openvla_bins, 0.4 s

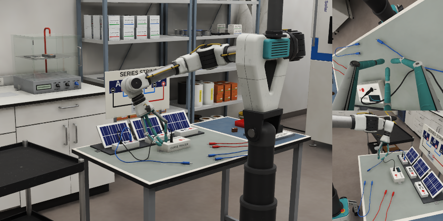R -18 141 2129, 47 87 13, -86 43 26, 22, tips 0 -17 199, 15 9 200, -15 9 200. Base. Camera 687, 1 -98 -22

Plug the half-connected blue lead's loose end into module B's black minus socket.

142 141 108 119 131 90 32 128 128 128 128 128 128 128 128 128 128 128 128
